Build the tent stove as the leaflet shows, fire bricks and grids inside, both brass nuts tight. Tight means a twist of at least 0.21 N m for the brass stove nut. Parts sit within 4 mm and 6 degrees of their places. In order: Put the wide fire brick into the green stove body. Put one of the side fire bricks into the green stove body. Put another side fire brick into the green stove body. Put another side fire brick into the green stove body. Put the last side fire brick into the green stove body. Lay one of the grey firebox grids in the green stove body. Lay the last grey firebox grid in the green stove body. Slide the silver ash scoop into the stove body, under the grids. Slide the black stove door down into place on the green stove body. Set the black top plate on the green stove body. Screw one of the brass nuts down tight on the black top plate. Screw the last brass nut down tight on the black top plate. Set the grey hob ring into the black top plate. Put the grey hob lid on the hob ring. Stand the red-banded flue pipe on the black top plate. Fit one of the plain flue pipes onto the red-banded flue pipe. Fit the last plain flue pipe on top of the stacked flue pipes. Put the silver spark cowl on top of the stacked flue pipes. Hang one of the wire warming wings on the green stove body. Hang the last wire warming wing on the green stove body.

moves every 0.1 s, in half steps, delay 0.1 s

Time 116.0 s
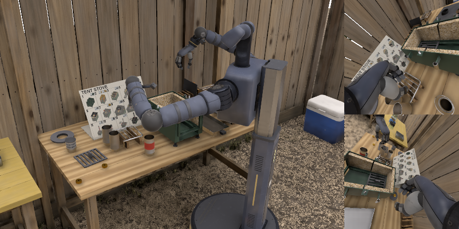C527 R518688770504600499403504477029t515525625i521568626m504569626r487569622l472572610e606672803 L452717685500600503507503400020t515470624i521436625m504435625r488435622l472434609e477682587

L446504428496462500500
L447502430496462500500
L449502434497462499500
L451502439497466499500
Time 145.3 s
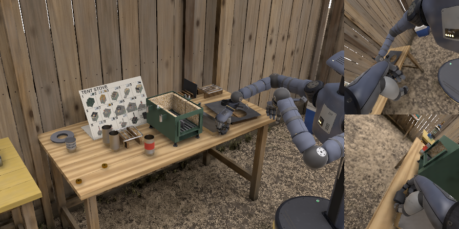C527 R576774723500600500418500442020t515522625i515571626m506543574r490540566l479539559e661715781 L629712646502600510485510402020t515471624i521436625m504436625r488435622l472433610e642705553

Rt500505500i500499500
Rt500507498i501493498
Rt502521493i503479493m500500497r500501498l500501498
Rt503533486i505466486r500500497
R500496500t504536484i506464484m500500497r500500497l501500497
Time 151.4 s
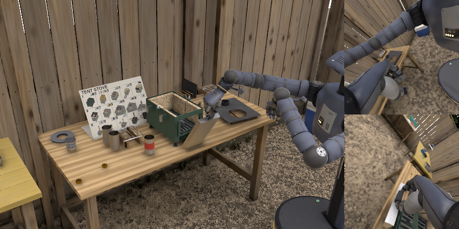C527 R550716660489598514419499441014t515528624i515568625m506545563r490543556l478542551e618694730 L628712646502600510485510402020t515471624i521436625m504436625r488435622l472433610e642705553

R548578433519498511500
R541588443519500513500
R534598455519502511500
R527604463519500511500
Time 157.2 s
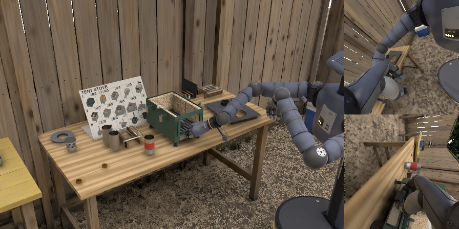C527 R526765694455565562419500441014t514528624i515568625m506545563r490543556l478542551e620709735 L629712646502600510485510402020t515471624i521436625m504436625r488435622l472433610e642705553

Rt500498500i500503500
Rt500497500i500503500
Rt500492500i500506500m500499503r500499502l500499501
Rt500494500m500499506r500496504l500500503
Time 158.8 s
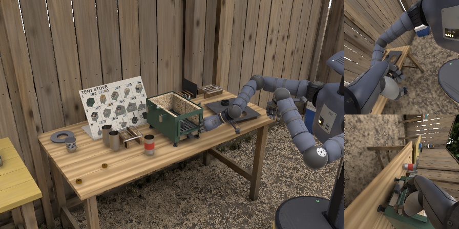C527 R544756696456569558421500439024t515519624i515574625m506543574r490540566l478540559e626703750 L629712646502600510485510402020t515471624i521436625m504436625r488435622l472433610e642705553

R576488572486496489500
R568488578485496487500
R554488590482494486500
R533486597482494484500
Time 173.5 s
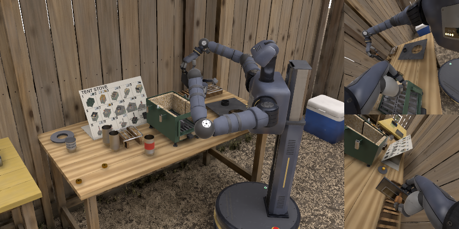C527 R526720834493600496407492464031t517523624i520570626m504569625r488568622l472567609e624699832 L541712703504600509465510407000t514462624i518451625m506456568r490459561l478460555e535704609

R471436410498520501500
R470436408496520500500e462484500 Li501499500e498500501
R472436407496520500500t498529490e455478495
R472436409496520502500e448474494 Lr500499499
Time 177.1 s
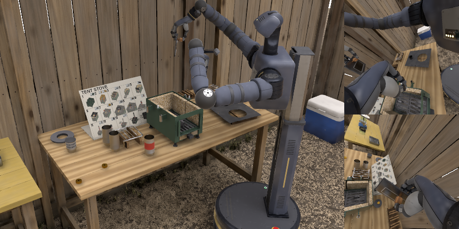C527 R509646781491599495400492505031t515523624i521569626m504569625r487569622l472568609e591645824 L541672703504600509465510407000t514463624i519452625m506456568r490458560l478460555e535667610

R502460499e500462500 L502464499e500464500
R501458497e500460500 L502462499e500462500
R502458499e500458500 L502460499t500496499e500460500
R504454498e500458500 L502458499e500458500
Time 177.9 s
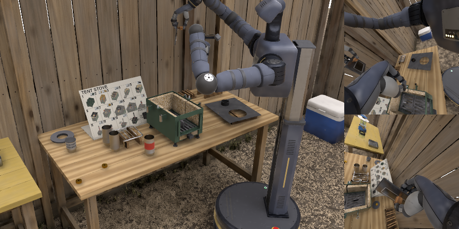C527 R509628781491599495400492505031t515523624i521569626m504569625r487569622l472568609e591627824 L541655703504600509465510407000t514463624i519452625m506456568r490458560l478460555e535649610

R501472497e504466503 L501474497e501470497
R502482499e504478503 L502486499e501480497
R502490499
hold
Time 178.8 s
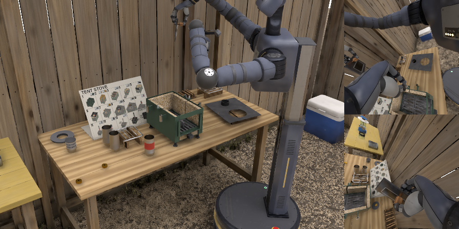C527 R509624781491599495400492505031t515523624i521569626m504569625r487569622l472568609e592621824 L541650703504600509465510407000t514463624i519452625m506456568r490458560l478460555e535643609

B500500479
R504496503 B500500465
R505496506 B500500454
L504498505 B500500444
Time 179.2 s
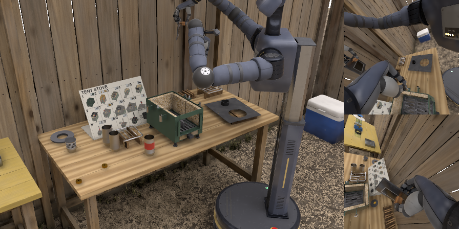C527 R514624787491600495401492510031t515523624i521569626m504569625r487569622l472568609e599621826 L542650708505599509460510409000t514463624i519452625m506456568r490458560l478460555e531643615

B500500436
R504494500 B500500430
R504494498501502502500 B500500426
L502498499 B501500424
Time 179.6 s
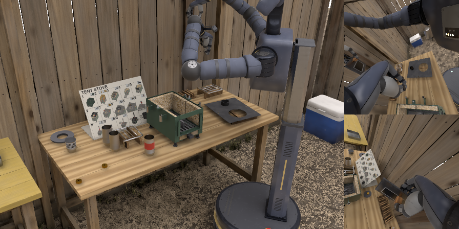C527 R534624809490599497405492529031t515523624i521569626m504569625r487569622l472568609e625621831 L547650726506600507443510418000t514463624i519452625m506456568r490458560l478460555e519643636

R504496498 B501500424
B501500426
B501500432
R500494496t499530491r501497499 B501500440
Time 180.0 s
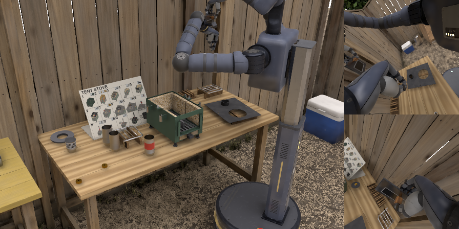C527 R564624829490599500414491550031t515523624i521569626m504569625r487569622l472568609e658621829 L557650745508600506426510433000t514463624i519452625m506456568r490458560l478460555e509643664

B501500448
R497494495 B501500459
B501500471
R496496497 L498500496 B501501484
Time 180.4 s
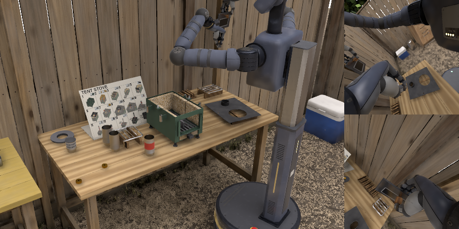C527 R587624838489599501423491563031t515522625i521569626m504569625r488569622l472568609e679621824 L567650757509600504417510446000t514463624i519452625m506456568r490458560l478460555e506643684

R494496496500498500500t499529491m500492498r500498500 L497500495 B499501495
B490501500
B476500502
B462500507
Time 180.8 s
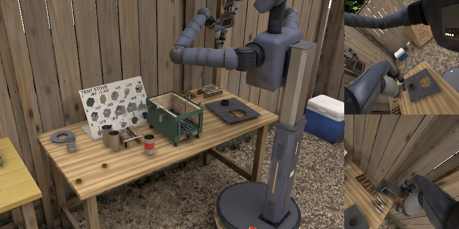C527 R592624839490599501425492566031t515522625i521569626m504569626r488569622l472568609e685621821 L569650759509599504415510449000t514463624i519452625m506456568r490458560l478460555e507643688

Li500498500 B451499510
Rt499528491i499485495r500497499 B443499509
R508488485m501493497 B439499508
B438498507
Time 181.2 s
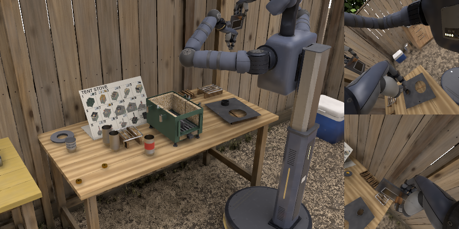C527 R608624826490599501425491566031t515522625i521569626m504569626r488569622l472568609e700621808 L585650745509600504414510449000t514463624i519452625m506456568r490458560l478460555e521643675

Rt500529490i500484495m501492497 B441498507
Rt500531489i500483495 L495502504 B447498505
Rt500532489 B457498502
B468498501
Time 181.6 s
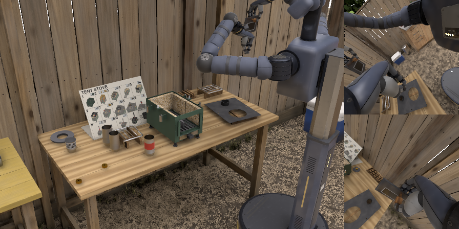C527 R625624807490599501425491565031t515523624i521569625m504569625r488569622l472568609e717621791 L603650726509600504415510448000t514463624i519452625m506456568r490458560l478460555e540643656

Ri499482495 B481498500
B493498501
B500498510
B501498526
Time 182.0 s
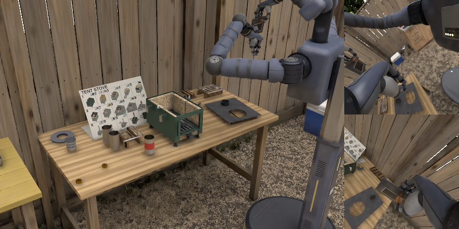C527 R632623800489599502424491565031t515523624i521569626m505569625r488569622l472568609e723621785 L610650719508600505415510448000t514463624i519452625m506456568r490458560l478460555e547643649

Rt500531490i500483495 B500498543
R499492489 L499498489 B500498556
R498490486 B500498564
Rt500529490 B500498569
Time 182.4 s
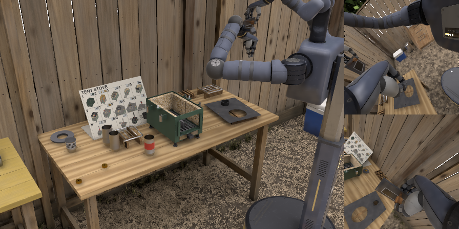C527 R614624795490599500417491555031t515523624i521569626m505569625r488569622l472568609e707621789 L602650712508600505422510438000t514463624i519452625m506456568r490458560l478460555e548643634

B500498570
B500498566
B500498559
B500498547
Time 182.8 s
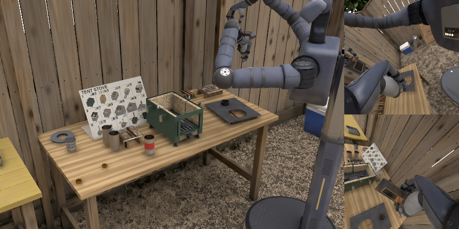C527 R585624779490599498408492537031t515523624i521569626m505569625r488569622l472568609e678620793 L591650695507600507436510424000t514463624i519452625m506456568r490458560l478460555e555643608

B501498533
R505496502t500530490 L503498501 B501498517
hold
R505498506
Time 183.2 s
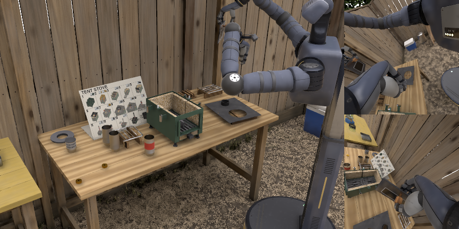C527 R573624767490599497404491527031t515523624i521569626m505569625r488569622l472568609e664620792 L587650685506599508445510417000t514463624i519452625m506456568r490458560l478460555e561643595

hold
Li500498500
hold
L501500497
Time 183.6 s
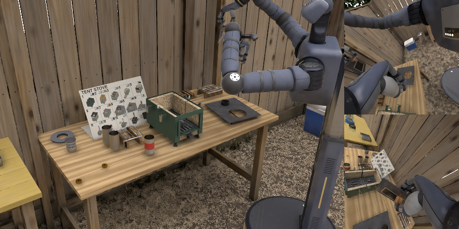C527 R574624769490599497404491527031t515523624i521569626m505569625r488569622l472568609e664621792 L588650686506600508445510417000t514463624i519452625m506456568r490458560l478460555e561643595

hold
hold
hold
R498498496 L503500496 B500500500
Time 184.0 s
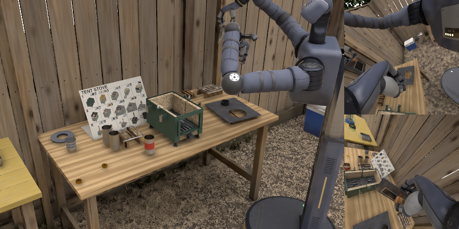C527 R573624769490599497404491527031t515523624i521569626m505569625r488569622l472568609e664621792 L587650686506600508445510417000t514463624i519452625m506456568r490458560l478460555e561643595

R486510489500504500500 L510506484497508499500
R469528481500508500500 L519514469496516495500
R449546471498512501500 L529522453493524494500
R434558463499516503500 L536528441490530494500
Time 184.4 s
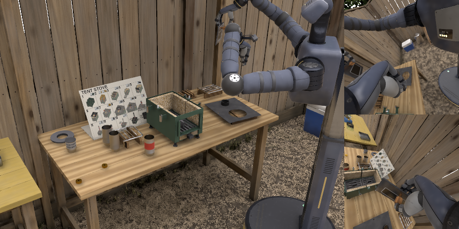C527 R570627767490599497405492530031t515523624i521569626m505569625r488569622l472568609e661621792 L590652683508600505440509420000t514463624i519452625m506456568r490458560l478460555e561645594

R430566456499518503500 L541532436489534492500
R432568450498518501500 L544532435489534490500
R434568445498518501500e431502475 L546532434487536491500
R439566441499520503500 L544532435488536493500
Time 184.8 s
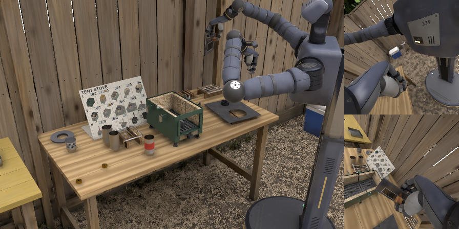C527 R555642758490599497409492542031t515523624i521569626m505569625r488569622l472568609e649623789 L598658669514599496424508436000t514463624i519452625m506456568r490458560l478460555e562651590

R443566436499520503500t501530490m500492498 L540534435488536493500
R447566430499518503500 L533534434486534493500
R451566426499518503500 L525532435486534493500e507516488
R457564423499518503500 L519532438486536493500e507518486
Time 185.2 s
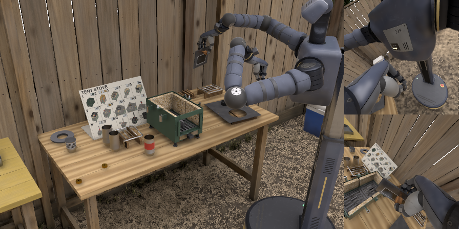C527 R543657744488599497416492554031t515523624i521569626m504569626r488569622l472568609e633625781 L607666655516597482410507458000t514463624i519452625m506456568r490458560l478460555e564656587

R460564421499518503500 L511534439485536496500e506516490
R466564419498518501500t501529491i499484495 L504534438486536498500e505504482
R473562415498518501500 L498534439487536500500e501482475
R478560411499516503500 L491532440485536501500e499468479
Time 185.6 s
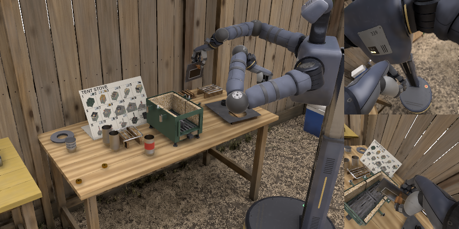C527 R534672727487599497425492565031t515523624i521569626m504569626r488569622l472568609e617629769 L609673641513594468402507483000t514463624i519452625m506456568r490458560l478460555e565659584

R483560408499516503500 L487532440485534501500e500464476
R488562410499516503500 L488534442486534502500e500464480
R492560409501516502500 L485534445486536502500e498466486
R497560410501516502500 L479532450486536502500e497466493
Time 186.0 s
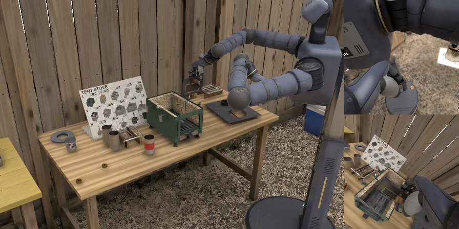C527 R529687708486599498433492574031t515523624i520569626m504569626r488569622l472568609e604636753 L606680627502590456401506508000t514463624i519452625m506456568r490458560l478460555e565652579

R501564422499514503500 L474532455486534504500e496466497
R503566441498510501500 L470534459487534506500e496468506
R505558469500506500500 L462534467487536506500i500498500e494470510
R504542489 L459532475488536508500e491462524
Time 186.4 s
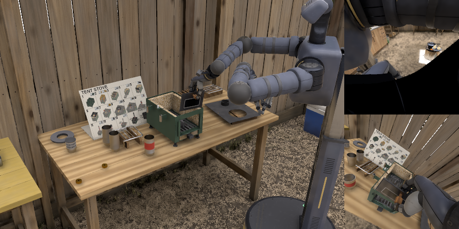C527 R529701691485599499441492581031t515523624i520569626m504569626r488569622l472568609e597645737 L600688617487585448406506533000t514463624i519452625m506456568r490458560l478460555e565645578

R502522499 L453532480489536510500e490458527
L450532484489536510500e491462533
L448534485491534509500e493462537
L448536485491534509500e493464537
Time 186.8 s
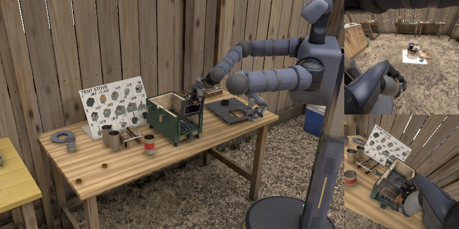C527 R529708690485599499442492581031t515523624i520569626m504569626r488569622l472568609e597648734 L589695612468579447418505557000t514463624i519452625m506456568r490458560l478460555e563637584

L447534490492536511500e494466543
L445532497492536511500e494464554
L446532503493536512500e496476557
L446534508493536512500e495498546
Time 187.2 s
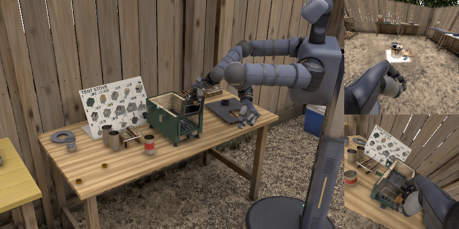C527 R529708690486599499442492581031t515523624i520569626m504569626r488569622l472568609e597649734 L576702609450572452435505576000t514463624i519452625m506456568r490458560l478460555e561629593

L446534517495536513500e496508542
Rt500529491r501498500 L447534523495536513500
L446534530496536515500
L449532533497532512500
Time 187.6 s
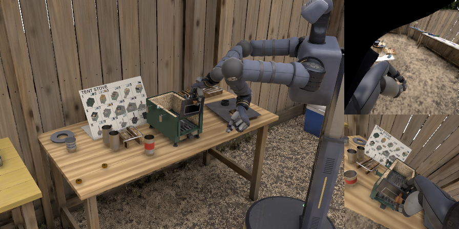C527 R529708690486599499442492581031t515523624i520569626m504569626r488569622l472568609e597648735 L563710613432564465457504590000t514462624i519452625m506456568r490458560l478460555e560630604

L471518523499520507500
L493506508
R502496499
hold
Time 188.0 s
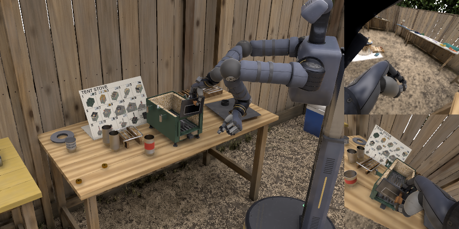C527 R529708690486599499442492581031t515523624i520569626m504569626r488569622l472568609e597649734 L555714618423559475472503596000t514462624i519452625m506456568r490458560l478460555e560633609

hold
hold
hold
L502498499
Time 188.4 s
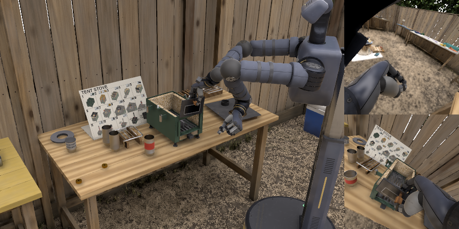C527 R529708690486599499442492581031t515523624i520569626m504569626r488569622l472568609e597649735 L556714618423560475472503596000t514462624i519452625m506456568r490458560l478460555e560633609

hold
hold
hold
L479514517499516507500
L455528535499530512500
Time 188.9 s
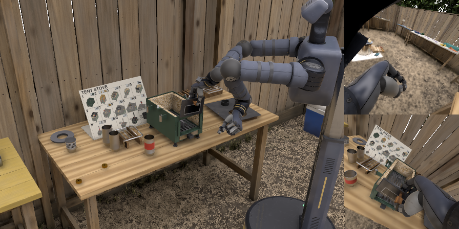C527 R529708690486599499442492581031t515523624i520569626m504569626r488569622l472568609e597649735 L555714618423559476473503596000t514462624i519452625m506456568r490458560l478460555e560633609

L446534545500536513500e503528534
L450534548501536515500e500540520
Re500496500 L458536551501536515500e500552504
L462536556502536514500i500498500e502556499
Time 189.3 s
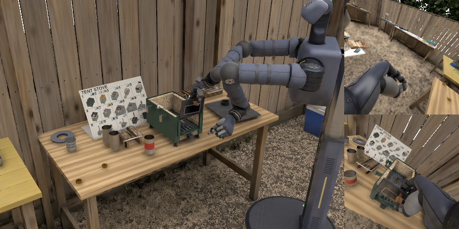C527 R529708690486599499442492581031t515523624i520569626m504569626r488569622l472568609e597649735 L543721629414550497498502600000t514462624i519452625m506456568r490458560l478460555e561639615

L468536559504536514500e504554498
L474534566506538513500e506556499
L477534573509538514500e507558492
L480536574509536514500e511566486
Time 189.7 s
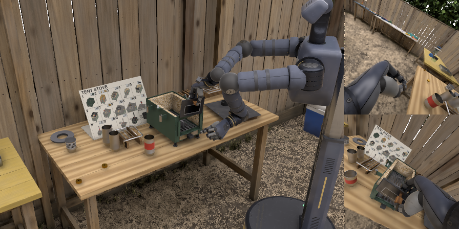C527 R529708690486599499442492581031t515523624i520569626m504569626r488569622l472568609e597649735 L536729643412541522525500597000t514462624i519452625m506456568r490458560l478460555e561650615

Rt499528491i501484495m500492497r499498500 L482534575508536512500e514564487
L485534576508538512500e516562488
L485534576510538513500e519562484
L482536575510536513500e523562487
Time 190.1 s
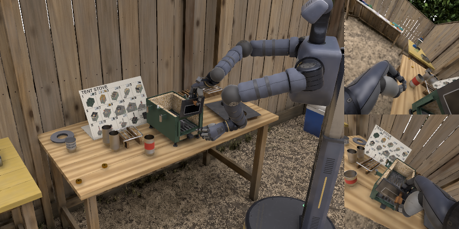C527 R529708690486599499442492581031t515522624i522569626m504569626r487569622l472568609e597649735 L532736660418531547549498587000t514462624i519452625m506456568r490458560l478460555e564664613

L481536576509536514500e526562490
L481534577508536512500e528560493
Rt499529491r500497499 L483532572508536512500e528554498
L484530565507532510500e529548504
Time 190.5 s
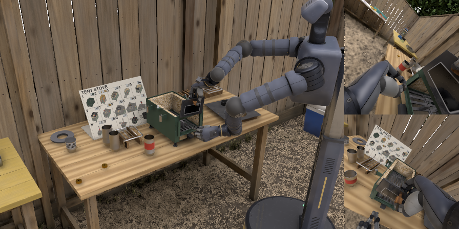C527 R529708690486599499442492581031t515522624i522569626m504569626r487569622l472568609e597649735 L528743678430520569570499571000t514462624i519452625m506456568r490458560l478460555e570677611

L488524550506526508500e526540503
L493516537504518505500e519530502
L496508520e512516501
hold
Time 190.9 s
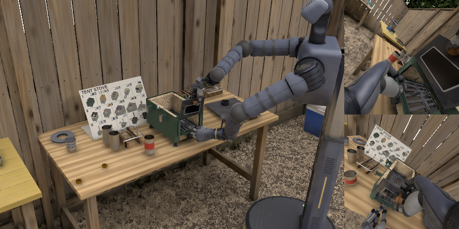C527 R529708690486599499442492581031t515522624i522568626m504569626r487569622l472568609e597649735 L526748688442514580581500559000t514462624i519452625m506456568r490458560l478460555e575686612

L501500497500502500500
L501500497
hold
hold
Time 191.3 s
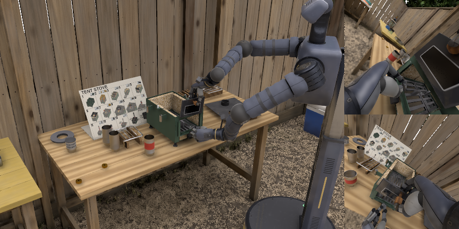C527 R529708690486599499442492581031t515522624i522568626m504569626r487569622l472568609e597648734 L526748688443514581581500558000t514462624i519452625m506456568r490458560l478460555e576687612

hold
R499498512 L495498513e507510506
R496502520499498503500 L488500526e513516514
R491508524 L486502531e512514521
R491512522 L487500528
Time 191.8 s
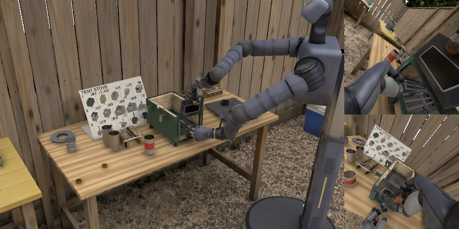C527 R528708692485599499442492581031t515522624i522568626m504569626r487569622l472568609e598649736 L524748691442514580581500558000t514462624i519452625m506456568r490458560l478460555e577688613

R493514514 L492500517
R499516503 L497498504
R506512504t501529491
R510506506
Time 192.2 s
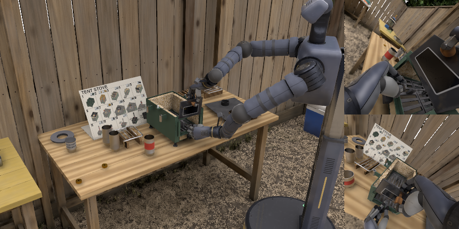C527 R527712694485599498441493581031t514522624i522568626m504569626r487569622l472568609e598651737 L522748695442514581581500558000t514462624i519452625m506456568r490458560l478460555e578689617

R504510505503502496500
R496522500505500491500
R491532495503500488500
R489534496501500488500e493512470
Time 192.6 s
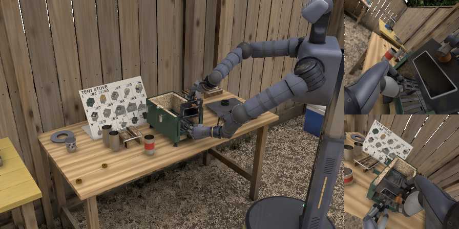C527 R527716695488599499441493581031t515522624i522568626m504569626r487569622l472568609e598652736 L522748695442514580581500558000t514462624i519452625m506456568r490458560l478460555e578689617

R489532496499500489500t501530490r501497500e493512470
R494526496500500491500e498514477 L503498501501500502500
R498514496500500496500e497508484
Li500498500
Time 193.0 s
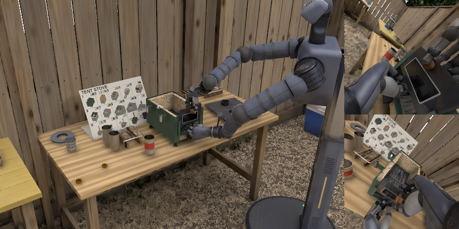C527 R526723694497600500441498581031t515522624i522568626m504569626r488569623l472568609e597656731 L522749695442514581581500558000t514462624i519451625m506456568r490458560l478460555e578689617

Li500499500
hold
R500504500t501523494i499488497m500494498
Rt500508498i499496499m500498499r500499500l500499500
R501502497t500499500i500501500m500501500r500501500l500501500
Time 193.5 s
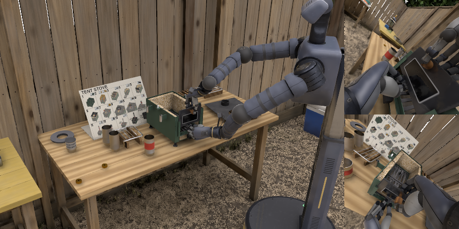C527 R525724694497600500441498581031t515522624i522568625m504569626r488569623l472568609e597656730 L522749695442514581581500558000t514462623i518451625m506456568r490458560l478460555e578690617

Rt500498500i500502500m500502500r500503500l500503500
R502502499t500498500i501504500m500504500r500504500l500504500
Rt500497500i501504500m500505500r500505500l500505500
Rt501492500i500510500m500510500r500511499l500513500
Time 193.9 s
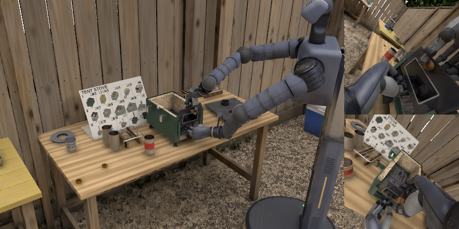C527 R525724694497600500441499581038t514519624i522572626m504572626r488572623l472571609e597656730 L522748695442514581581500558000t514462623i519451625m506456568r490458560l478460555e578689617

Rt501494500i499508500r500509499 Li500499500
Rr500505499
Rl501501500
hold
Rt500501500
R502496499t500501500 L502500499
